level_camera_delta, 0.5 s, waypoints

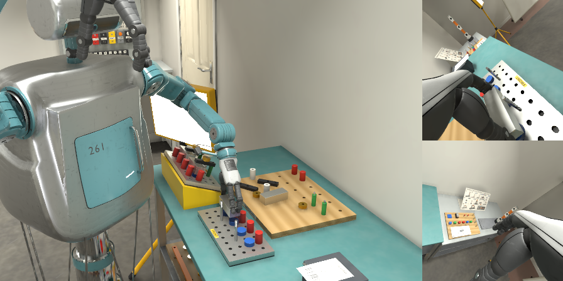R -141 106 597, 0 100 0, 84 0 -54, 96, tips 15 -12 123, 21 106 124, 4 106 125. L 47 684 1196, -1 100 -2, -34 1 94, 92, tips 14 6 124, 24 -101 126, 7 -99 125. Base. Camera 767, -1 37 93, 100 2 0

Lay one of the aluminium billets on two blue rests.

R500500500 L503520501500500500485t502456499i499520504m499520499 B500500500
